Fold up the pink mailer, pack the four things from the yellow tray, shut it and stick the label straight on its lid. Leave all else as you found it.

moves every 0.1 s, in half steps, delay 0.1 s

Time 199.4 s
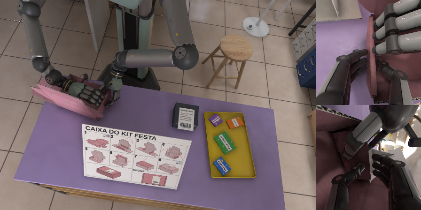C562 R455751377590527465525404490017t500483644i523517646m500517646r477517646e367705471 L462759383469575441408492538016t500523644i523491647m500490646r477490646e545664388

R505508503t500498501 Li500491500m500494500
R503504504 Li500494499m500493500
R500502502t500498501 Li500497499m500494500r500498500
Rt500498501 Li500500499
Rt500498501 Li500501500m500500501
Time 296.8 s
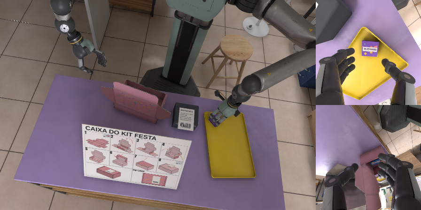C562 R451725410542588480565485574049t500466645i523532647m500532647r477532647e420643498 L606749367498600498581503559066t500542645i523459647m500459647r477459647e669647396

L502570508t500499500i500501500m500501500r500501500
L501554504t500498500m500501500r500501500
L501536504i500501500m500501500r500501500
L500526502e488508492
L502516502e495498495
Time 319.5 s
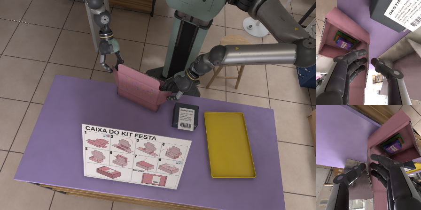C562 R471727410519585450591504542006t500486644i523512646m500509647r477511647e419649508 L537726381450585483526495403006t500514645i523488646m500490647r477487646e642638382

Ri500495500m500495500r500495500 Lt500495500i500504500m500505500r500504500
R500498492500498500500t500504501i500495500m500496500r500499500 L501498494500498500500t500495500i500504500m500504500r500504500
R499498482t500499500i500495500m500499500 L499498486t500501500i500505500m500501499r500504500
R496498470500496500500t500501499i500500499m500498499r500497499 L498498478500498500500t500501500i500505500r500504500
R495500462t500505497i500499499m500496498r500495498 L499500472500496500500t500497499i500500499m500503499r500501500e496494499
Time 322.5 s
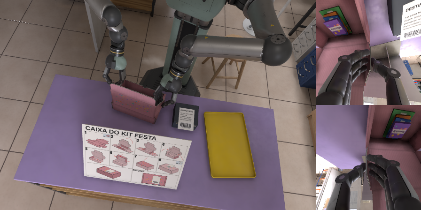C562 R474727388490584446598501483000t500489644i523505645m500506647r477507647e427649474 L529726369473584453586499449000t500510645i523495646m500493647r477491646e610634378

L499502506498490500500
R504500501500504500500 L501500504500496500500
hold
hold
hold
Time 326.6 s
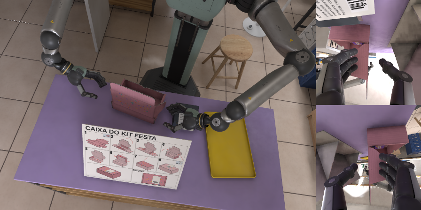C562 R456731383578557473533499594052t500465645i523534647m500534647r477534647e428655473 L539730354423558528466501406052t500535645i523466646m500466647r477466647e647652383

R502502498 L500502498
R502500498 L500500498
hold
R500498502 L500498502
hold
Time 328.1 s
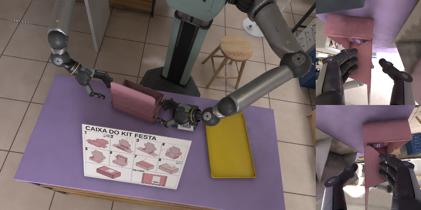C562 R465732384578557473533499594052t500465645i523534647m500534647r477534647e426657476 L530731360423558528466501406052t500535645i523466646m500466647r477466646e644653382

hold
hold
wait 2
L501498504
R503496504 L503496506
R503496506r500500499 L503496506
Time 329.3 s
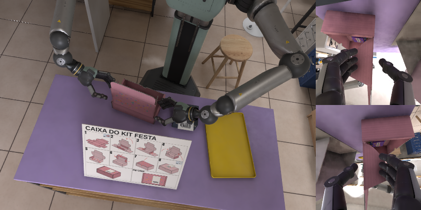C562 R467732383578557473533499594051t500465645i523534647m500534647r477534646e426657476 L529731361423558528466501406052t500535645i523466646m500466647r477466647e643653381

R524498495498502502500t500505500i500498500m500498500r500498501 L470498512t500495499i500502500m500503499r500503499
R530498488t500512498i500494499m500494499r500494500 L460498512498500500500t500488498i500506500m500506499r500507499
R529498482t500521494i500489498m500489498r500489499 L461498508t500479495i500511498m500511498r500511498
R523498483t500526491i500484497m500485497r500485497 L472500503t500478494i500512498m500512498r500512498
R517498491t500522492i500486497m500486497r500486497 L484500501t500489497i500506499m500506499r500507499
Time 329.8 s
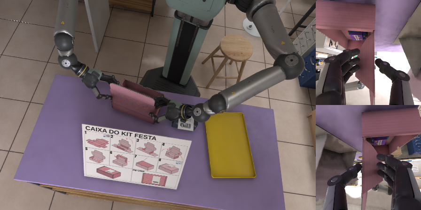C562 R473732380577558472534500594030t500478642i523526645m500526645r477528646e427658475 L521731363423558528465500406030t500522642i523474645m500474645r477473646e638654380

R513498495t500515495i500489498m500489498r500487497 L491498504t500491498i500508499m500508499r500511498
R512496500i500493499m500493499r500488498 L493496503t500493499i500508499m500508499r500513498
R510496500t500509498i500492499m500492499r500485497 L493496503t500492498i500508499m500508499r500512498
R510498498m500491498r500486497 L491498504t500491498i500507499m500507499r500510498
R509500496t500509498i500494499m500490498r500487497 L491498504t500491497i500506499m500506499r500508498
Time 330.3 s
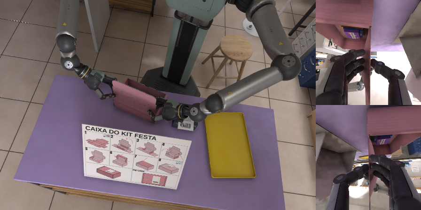C562 R475732379577558472534500594001t500494638i523510643m500513644r477515644e428659473 L517731363423558528466500406005t500510640i523486644m500487644r477486644e635655379

R509498496t500509498i500494499m500489497 L493498503t500491497i500506499m500506499r500508498
R513496495t500509497i500493498m500489496 L491498506t500491497i500506499m500507498r500509498
R518496497t500510496i500492498m500488496r500491497 L487496507t500490496m500508498r500509498
R520496496t500511496 L483496509t500488496i500506499m500508498r500510498
R521496494 L480496510t500487495i500506498m500509497
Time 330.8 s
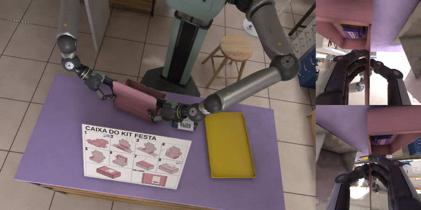C562 R476732378576558472535500594000t500495639i523509643m500511645r477512645e428659473 L517731362423558527466500406003t500509640i523490644m500488644r477487644e634655379

R523496493t500512494m500490497r500490497 L478496512t500485493i500507498m500509498r500511497
hold
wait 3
R513496502t500509496i500495499m500493498r500493498 L490496512t500490495i500504498m500506498r500508498
R503496507t500503499i500499500m500498500r500498500 L500496510t500497499i500501500m500502500r500502500
R502496508t500499500i500501500m500500499r500500499 L502498510t500501500i500499500m500499500r500500499
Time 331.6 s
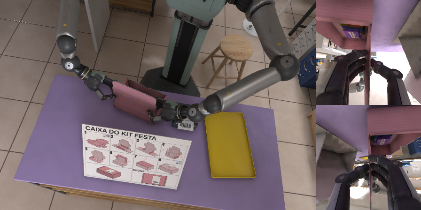C562 R475732378576558472534500594000t500495640i523508643m500511645r477512645e428659473 L517731362423558528466500406002t500509641i523490644m500489645r477487645e634655379

R502498510m500500499r500500499 L502498510r500500499
R498496511i500501500m500501500r500500499 L508498509i500499500r500499500
R494494511t500500499i500502500m500501500r500500499 L513496506t500501500i500499500m500499500r500499500e504492501
R487492515t500498499i500504500m500503500r500501499 L523492502t500503500i500497500m500497500r500497500
R477490519t500490501i500509501m500508500r500506500 L530490496t500510501i500491501m500491500r500492500
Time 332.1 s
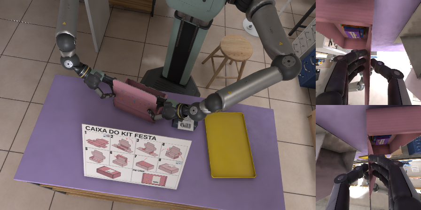C562 R474731380577558472534500594005t500491641i523510644m500513645r477517646e427658475 L519730364423558528466500406008t500512642i523489644m500486645r477483645e637654379

R468486523t500481503i500514502m500511501r500511500 L539488492t500517502i500486501m500487501r500487500
R460484524t500482504i500513502m500511501r500511501 L548484486t500519503i500487502r500487501
R445480529i500510502m500508501r500506501 L561478478t500511502m500493501r500489500
R435480523t500499502i500500502m500499501r500499501 L564472475498500498500t500500502i500501501m500501501r500498501
R434486486i500497501r500496500 L554446483490498490500t500496501i500504501m500504501r500507501
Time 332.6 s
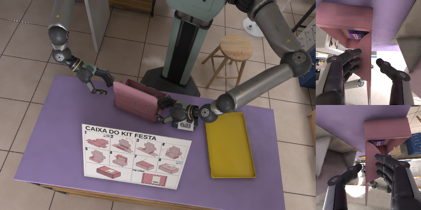C562 R462727387577558472534500594035t500473644i523526646m500526646r477527646e424654481 L531726359423558527466499406039t500530644i523474646m500473646r477467646e647650383

R450500444500502500500m500496500r500495500 L537418493480496480500i500505500r500511500
R498516417500504500500t500502500r500499500 L524406497475494474500t500495500i500505500m500505500r500512500e513418514
R542530412500506500500t500506499i500496499m500496499r500497500 L512404498472494473500t500494500m500504500r500505500e498416511
R571542425500506500500t500501500i500499500m500499500r500499500 L488408500472494473500t500499500i500501500m500501500r500501500e468418502
R580552442t500499500i500501500 L460412506472494471500t500494498i500503499m500503499r500502499
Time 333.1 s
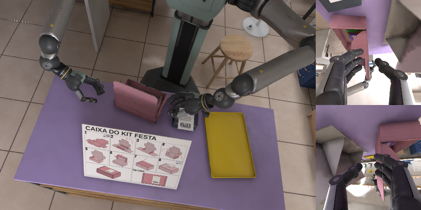C562 R458730371576557470536500593027t500477645i523522647m500522647r477523646e432656464 L539708357433574512469488406027t500524645i523480647m500479647r477479647e652634386

R583560453m500501500 L439426512470492469500t500498500i500501500m500501500r500502500
R588566458i500501500m500501500 L426436517467492468500t500497499i500502499m500502499
R589568464 L417456524467492468500t500494498i500503499m500503499r500503499
R588562469 L412472531467492468500t500500501i500499500m500500501r500501500e340424513
R590562472 L410486538468492470500m500499501e330436527
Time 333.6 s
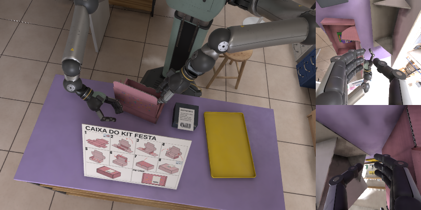C562 R480746358576557469537500593028t500476645i523522647m500522646r477522646e445669452 L524690359457589485470470410020t500519644i523483646m500482646r477481646e627612385

R583558476500502500500 L410496540470492473500t500503501i500498501e332460537
R556538485 L408506542475494476500e330480548
R522510496 L416510539477494478500
L450506526485496487500
L482500514
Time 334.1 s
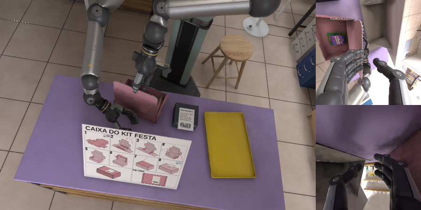C562 R496758352576557469538500593028t500476645i523522647m500522647r477522646e456677445 L498690369482589459466455418022t500521645i523481647m500481647r477481647e580602399

hold
hold
R504498501
hold
R499498504
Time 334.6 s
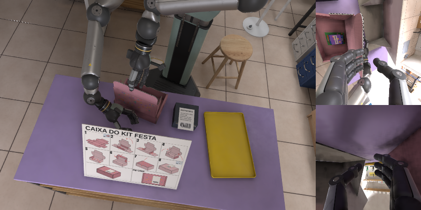C562 R496758352576557469538500592028t500476645i523522647m500522647r477522646e455677445 L498690369483589458466454418022t500521645i523481647m500481647r477481647e580602399

R499498504
hold
hold
hold
hold
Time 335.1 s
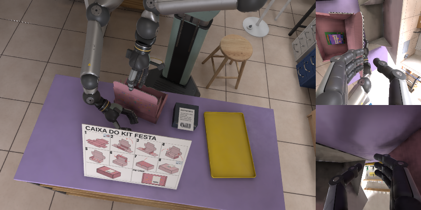C562 R496758352576557469538500592028t500476645i523522647m500522647r477522646e455677445 L498690369483589458466455418022t500521645i523481647m500481647r477481647e580602399

R511498512500498500500 L507520503500498500500m500501500
R516498519500496500500 L509542506t500495498i500503499m500503499r500502499
R514498518 L507540505500498500500t500499500i500502500m500502500r500501500
R508496511 L505526503t500496500i500505500m500505500r500504500
L505514503t500497501
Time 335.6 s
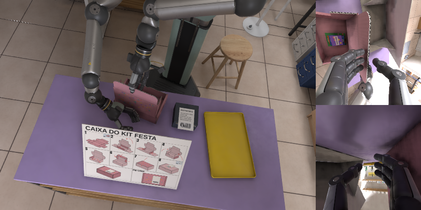C562 R498758355576557470537500593028t500476645i523522647m500522647r477522646e453677447 L499697370484589458467455417018t500519644i523483646m500483647r477482646e579606397

Lt500496501i500505500m500505500r500504500
R505498503 Lt500496500i500505500m500505500r500505500
Lt500495500i500505500m500505500
Lt500495500i500505500m500505500r500505500
Lt500495500i500505500m500506500r500505500
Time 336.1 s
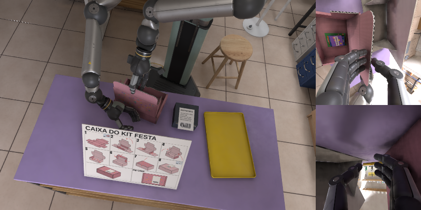C562 R498758355576557470537500593028t500476645i523522647m500522647r477522646e453677447 L499699370484589458467455417006t500513645i523489647m500490647r477488646e579606397

Lt500501500i500501500m500501500r500505500
Lt500501499r500505500
Lt500494498i500504498m500505498r500502499
Lt500483493i500509496m500510496r500505497
Rr500500501 Lt500475487i500513494m500514494r500510495
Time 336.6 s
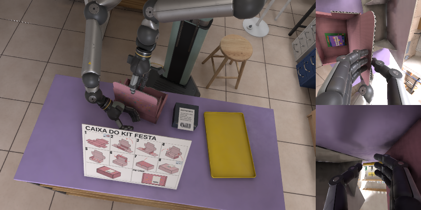C562 R498758355577557470536499593028t500476645i523522647m500522647r477522646e453677447 L499699370484589458467455417004t500513645i523491647m500492647r477492647e579606397

L502498502498500502500t500474486i500515494m500515493r500513494
L505498507494500503500m500516493
L509500515493500503500t500477487
L511502526489500504500
L515508534485500505500
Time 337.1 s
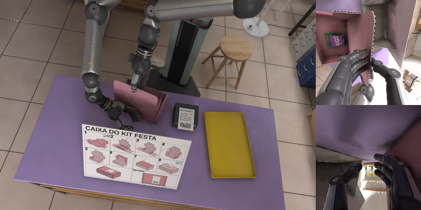C562 R498758355577557470536500593028t500476645i523522647m500522647r477522647e453677447 L500699372482587455468451419000t500510644i523493646m500493647r477493646e579605397

Rr500500499 L518518539475500509500
L518528541468500512500
L516540540474502511500e453510521
Rm500501500 L512550532483502507500t500481490i500509496m500510495r500508496
Ri500501500 L510556522487502505500t500493497i500502499m500502499r500501499
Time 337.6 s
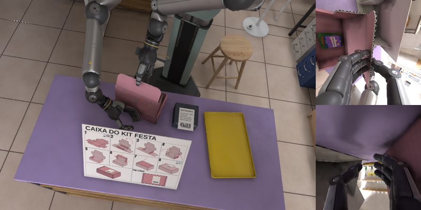C562 R498758355577557470536500593027t500476645i523521647m500521646r477522646e453677447 L504703382475573437473432432000t500511644i523496645m500496646r477496645e573604401

L507556515487500505500t500501501i500498501m500498501r500498501
L504550511489500504500t500502501m500498500r500499500
L503544507489500504500
L502534502491500504500i500500499r500500499
Rr500501501 L502526498494500501500t500504501i500498499m500498500r500499499
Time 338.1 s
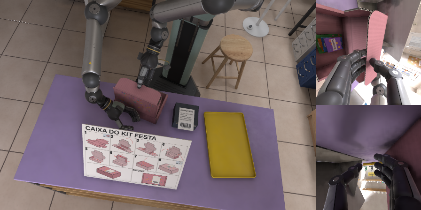C562 R498758355577557470536499593028t500476645i523522647m500522647r477521646e453677447 L504715384472564428476423441003t500511644i523492647m500491647r477491647e561612405

Rr500502501 L502518498t500508501i500493499m500493499r500494499
L502508502502500500500t500504501i500496499m500496499r500498499
L507480517508500498500t500506500i500495499m500494499r500495500
Rr500502500 L514450532513500495500t500509500i500494500m500494500r500494501e536450499
R503496504r500501500 L513426524524500489500t500513500i500491501m500491501r500491501e565418501
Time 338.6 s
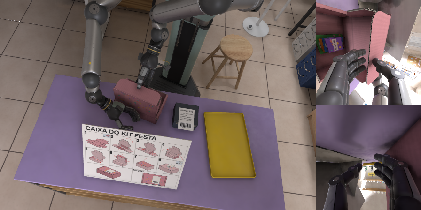C562 R498759355577557470536499593029t500476645i523522647m500522647r477523647e453677447 L506713387472566430476425439019t500520645i523484646m500484646r477485646e561610406

L505414503538498484500t500515500i500490501m500490501r500489501e595418485
Rr500499499 L493410475542500484500i500489500m500489500r500488500e598448471
L482416451542500486500i500490500m500490500r500490500e579476468
L478448437538500486500t500502500r500493500e542504474
L478484439532500488500t500499500e506522478
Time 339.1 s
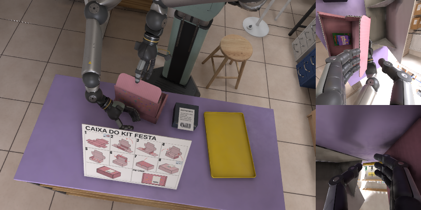C562 R498758355576557470536500593029t500476645i523522647m500522647r477522646e453677447 L503693379483589457467454417047t500535645i523470647m500470647r477470647e581598401

L487500464519500494500
L496498489506500499500
hold
hold
hold
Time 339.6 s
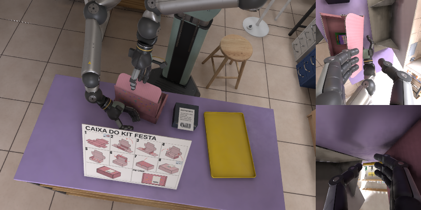C562 R498758355576557470537500593029t500476645i523522647m500522647r477522646e452677448 L501693375486593465466462414047t500533645i523469647m500469647r477469647e580600400

hold
R504500499
L502500500
L504500501
hold
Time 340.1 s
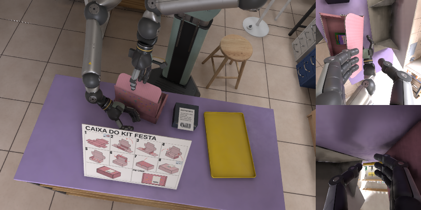C562 R498758355576557470536500593029t500476645i523522647m500522647r477522646e453677447 L501693374486593465466462414047t500533645i523469647m500469647r477469647e580600400

hold
hold
L499522496509502496500
L500546498517502493500
L514552530
L530550568
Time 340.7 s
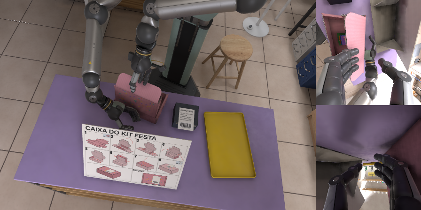C562 R498758355576557470537500593029t500476645i523522647m500522647r477522646e453677447 L501698374489595471464469412047t500533645i523469647m500469647r477469647e579604398

R505496503 L537560586494500503500
L537578586489500504500e483524495
L530592568485500507500e464534501
L522594549483502507500
L511556524489502504500m500499500r500498500
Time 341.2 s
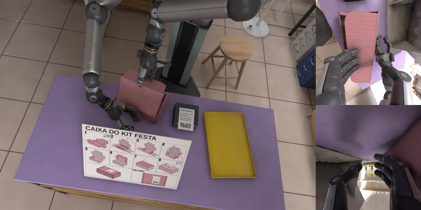C562 R499758355576557470537500593029t500476645i523522647m500522647r477522646e453678447 L509718393486593465465463414047t500533645i523469647m500469647r477469647e575610396

L504520509
Lr500499500
Lr500501500
L504504499498500502500i500499500r500501500
L503528504489500504500
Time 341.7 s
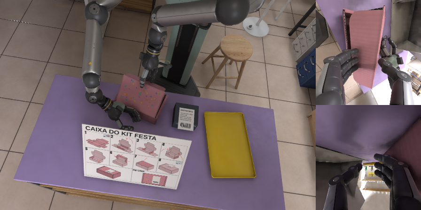C562 R499758355576557470536500593029t500476645i523522647m500522647r477522646e453678447 L510725396484591461465458416047t500533645i523469647m500468647r477468647e571613397

L503550507479500508500
L504550511476500511500
L507542513475500509500e447548521
L509532515477500509500e452552517
L506526511481500508500e460550516
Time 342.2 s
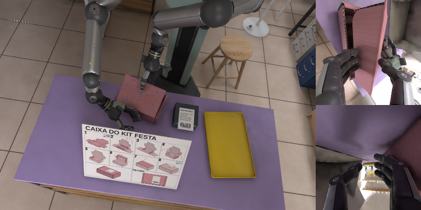C562 R499758355577557470536500593028t500476645i523522647m500522647r477522646e453677447 L510736398478581445469441425048t500533645i523468646m500468647r477468647e558625402

L503522507485500507500i500501500m500501500
L503520506489500504500
L503516506
L505514505
hold
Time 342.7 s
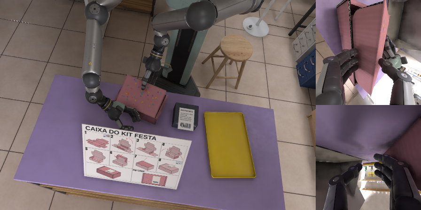C562 R498758355577557470536500593028t500476645i523522647m500522647r477522646e453677447 L511741400475574438472433431048t500534645i523468646m500468647r477468647e552631405

hold
L502500500
Lm500502500
Ri500501500 L502500500504500499500t500498500i500502501r500501500
L505500507521500492500
L511500514538500484500
